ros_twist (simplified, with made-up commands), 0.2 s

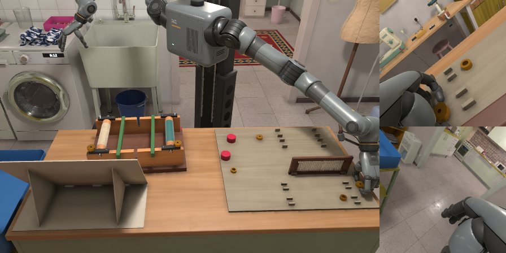R 424 -510 224, 0 0 -100, 91 -42 0, 96, tips 17 -13 122, 29 106 123, 6 107 125, -18 107 121. L 115 881 7, 0 0 -100, -69 -72 0, 20, tips 18 -21 108, 26 -71 109, 6 -44 75, -13 -40 66. Base. Camera 1098 958 839, -58 -55 -60, -69 72 1

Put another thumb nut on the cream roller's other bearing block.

right_twist: {linear: {x: 0.000, y: 0.000, z: 0.000}, angular: {x: 0.00, y: 0.00, z: 0.00}}
right_gripper: {position: 0.096}
right_thumb: {thumb_x: 0.000, thumb_y: 0.000, thumb_z: 0.000}
right_index: {index_x: 0.000, index_y: 0.000, index_z: 0.000}
right_middle: {middle_x: 0.000, middle_y: 0.000, middle_z: 0.000}
right_ring: {ring_x: 0.000, ring_y: 0.000, ring_z: 0.000}
left_twist: {linear: {x: 0.000, y: 0.000, z: 0.000}, angular: {x: 0.00, y: 0.00, z: 0.00}}
left_gripper: {position: 0.016}
left_thumb: {thumb_x: 0.000, thumb_y: 0.000, thumb_z: 0.000}
left_index: {index_x: -0.002, index_y: 0.011, index_z: 0.000}
left_middle: {middle_x: 0.000, middle_y: 0.000, middle_z: 0.000}
left_ring: {ring_x: 0.000, ring_y: 0.000, ring_z: 0.000}
cmd_vel: {linear: {x: 0.000, y: 0.000}, angular: {z: 0.00}}
